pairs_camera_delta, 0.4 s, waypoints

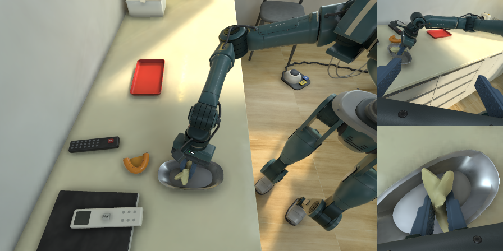R -6 144 613, -20 79 58, -92 -35 16, 17. L 406 97 317, -69 -41 59, 69 -61 39, 110. Camera 1478, -3 -56 -83

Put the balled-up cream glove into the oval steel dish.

R: position x=+0 y=+1 z=+1 rotation rx=-0.5 ry=+0.3 rz=-0.7 grip=+58 | L: position x=+0 y=+0 z=+0
